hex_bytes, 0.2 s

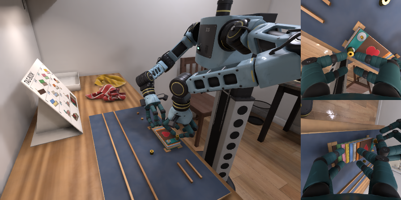R 43 395 589, 29 71 -64, 30 -70 -65, 28, tips 19 -22 131, 19 22 131, -19 22 131, -19 -24 131. L 123 390 503, 6 99 10, -86 0 52, 13, tips 19 14 109, 19 -14 109, -19 -14 109, -19 14 109. Base. Camera 440, 1 43 90, 100 -2 0

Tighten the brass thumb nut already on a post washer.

800800800800800800BDF7F38008018008008008008008008008008008108677FF74E801278E30800800800800800800800800800800800800800800800
